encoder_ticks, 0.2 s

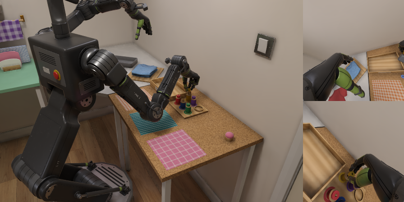R joints 26 22 1 102 15 -92 12, 539 -340 93, 1 -2 -100, 98 -19 1, 13, tips 16 31 125, 24 58 126, 6 60 125, -10 42 58, -21 41 52. L joints 111 6 -80 88 73 -98 79, 480 -63 366, 0 0 -100, -100 0 0, 96, tips 15 12 123, 21 -106 124, 4 -106 125, -13 -107 122, -28 -104 102. Torso joints 397. Base. Camera -513 -910 731, 66 53 -52, 62 -78 -1
2349,2302,2062,3212,2214,1006,2181,13,16,31,125,24,58,126,6,60,125,-10,42,58,-21,41,52,3308,2122,1143,3055,2884,934,2951,96,15,12,123,21,-106,124,4,-106,125,-13,-107,122,-28,-104,102,397,0,0,2048

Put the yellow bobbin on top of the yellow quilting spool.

2348,2301,2061,3209,2212,1009,2181,0,16,40,123,23,56,125,6,55,123,-10,43,58,-21,41,52,3308,2122,1143,3055,2884,934,2951,96,15,12,123,21,-106,124,4,-106,125,-13,-107,122,-28,-104,102,397,0,0,2048
